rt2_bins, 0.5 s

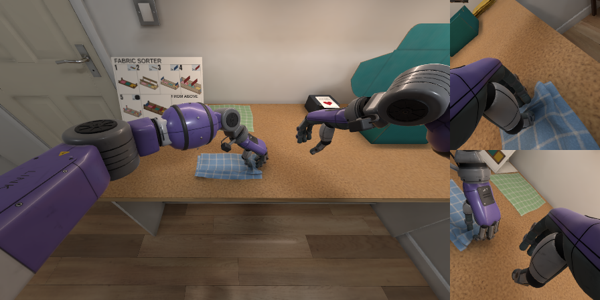R 500 -240 162, 1 1 -100, 94 34 1, 32, tips 15 23 124, 21 71 125, 4 70 125, -13 71 122. L 545 -106 13, 1 -1 -100, 1 100 -1, 15, tips 16 -35 122, 20 -65 124, 4 -66 124, -12 -64 121. Base. Head 0 46. Camera 186 0 464, 70 0 -72, 0 -100 0

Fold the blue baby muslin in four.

0 128 128 128 128 128 128 171 128 128 128 128 128 128 128 128 128 128 128 128 128 130 128 128 128 128 230 128 126 128 128 130 128 128 129 128 128 130 128 128 128 128 128 128
